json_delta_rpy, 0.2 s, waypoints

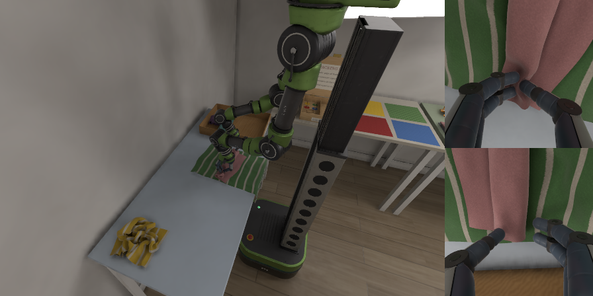R 383 -94 857, -4 0 -100, 100 0 -4, 38, tips 0 -28 145, 12 27 147, -12 27 147. L 378 90 839, 21 1 -98, -98 0 -21, 1, tips 0 9 143, 12 -8 145, -12 -9 145. Base. Camera 74 888 1760, 27 -70 -66, -93 -36 0

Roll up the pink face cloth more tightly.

{"right": {"position": {"x": -0.3, "y": -0.2, "z": 0.2}, "rotation": {"roll": 0.0, "pitch": -0.1, "yaw": 0.0}, "index": {"index_x": 0.0, "index_y": -0.6, "index_z": -0.1}, "middle": {"middle_x": 0.0, "middle_y": 0.1, "middle_z": -0.1}}, "left": {"position": {"x": -0.3, "y": -0.2, "z": 0.1}, "thumb": {"thumb_x": 0.0, "thumb_y": -10.1, "thumb_z": -4.7}, "index": {"index_x": 0.0, "index_y": 7.8, "index_z": -2.9}, "middle": {"middle_x": 0.0, "middle_y": 9.0, "middle_z": -3.6}}}
